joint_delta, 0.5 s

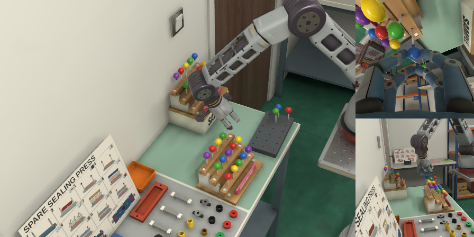R joints -36 37 96 -13 74 76, 679 235 193, -23 -43 -87, 83 -55 5, 20, tips 18 -19 146, 18 17 146, -18 6 145, -18 -5 145. Torso joints 463. Base. Camera 158 1352 1350, 41 -61 -68, -86 -51 -7

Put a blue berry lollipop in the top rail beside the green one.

R501501505499494500485t500510496i500485494m500488494r500512494
